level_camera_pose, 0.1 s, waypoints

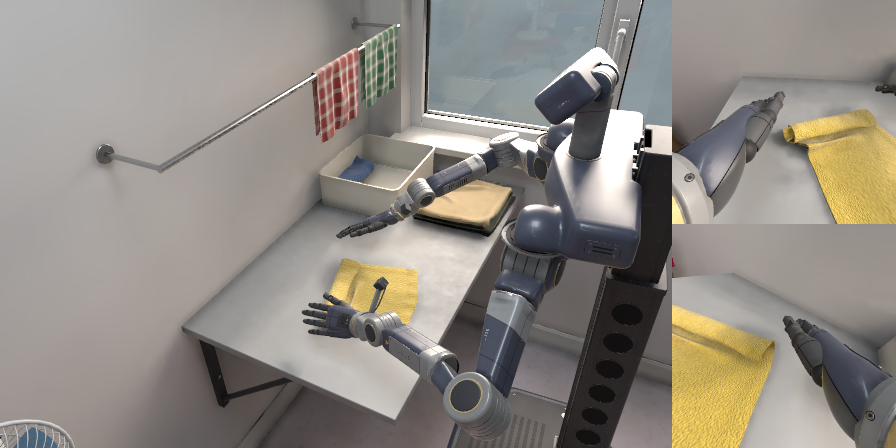R 36 1002 1333, -25 91 -32, -95 -16 27, 30, tips 56 104 74, 27 144 97, 4 153 102, -18 145 97, -40 123 85. L -41 986 1025, 9 74 66, 96 12 -26, 28, tips 56 -104 74, 26 -141 101, 4 -154 102, -17 -145 98, -40 -123 85. Base. Camera 1808, -4 56 83, 100 7 0
R509750583475591468405484527030t500500500i500500500m500500500r500500500l500500500 L490747506509574566596512474028t500500500i500500500m500500500r500500500l500500500 B500500500

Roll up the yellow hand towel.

R500745581482588455404495528031r501500500 L482744514524582553595492469028i501498497 B499500500
